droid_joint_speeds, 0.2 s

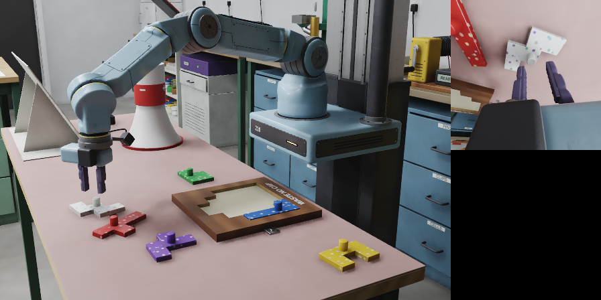R joints -13 72 13 47 -35 73 -38, 730 210 52, 1 0 -100, 66 -75 1, 30. Torso joints 497. Base. Camera 963 1261 446, -43 -85 -29, -89 46 -1

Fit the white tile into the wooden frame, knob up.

[-0.01, 0.10, 0.00, -0.06, 0.01, -0.05, 0.02, 0.58, 0.000, 0.000, 0.000, 0.00]
